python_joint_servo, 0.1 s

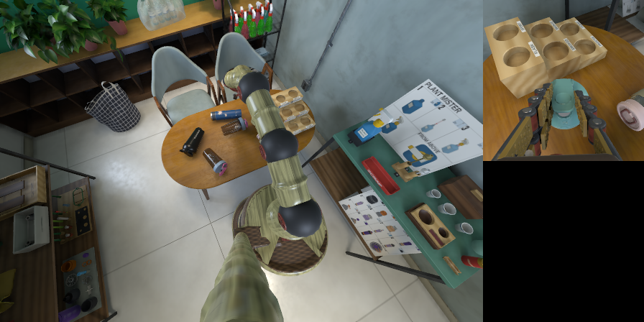R joints -12 68 7 57 -45 73 134, 762 -32 182, -9 -71 -69, -99 13 -1, 30. Torso joints 213. Camera 38 188 1058, 35 -4 -93, -11 -99 0
arm.servo_j([-0.214, 1.181, 0.129, 0.996, -0.787, 1.273, 2.335])
arm.gripper.move(0.030)
torso.move(0.213)

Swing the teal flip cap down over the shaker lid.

arm.servo_j([-0.217, 1.188, 0.129, 0.991, -0.794, 1.280, 2.340])
arm.gripper.move(0.042)
